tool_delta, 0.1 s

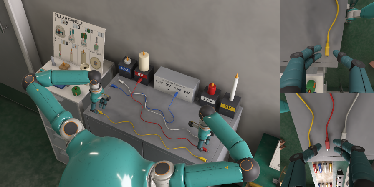R 262 1388 965, 2 100 -2, 49 1 87, 30, tips 0 -24 145, 12 23 147, -12 24 146. L -262 1388 1211, -1 100 0, -51 0 -86, 29, tips 0 24 145, 12 -23 147, -12 -23 147. Base. Camera 1424, -2 72 69, 100 3 0

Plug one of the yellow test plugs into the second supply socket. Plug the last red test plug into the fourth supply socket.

R500501513499500500491t500505500i500495500m500496500 L500500512500500500491t500495500i500505500m500505500 B500500500
